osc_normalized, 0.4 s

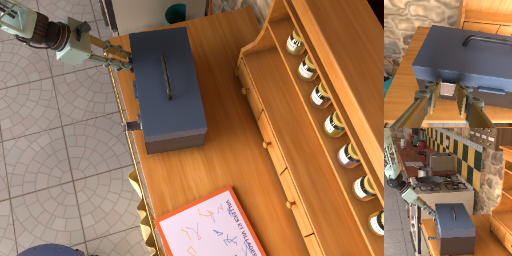R 632 -620 151, -9 -71 -70, -99 12 0, 36. Camera -147 -578 1358, 35 -15 -92, -30 -95 4

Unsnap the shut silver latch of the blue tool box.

[-0.001, 0.003, -0.020, 0.000, 0.000, 0.000, 0.71]
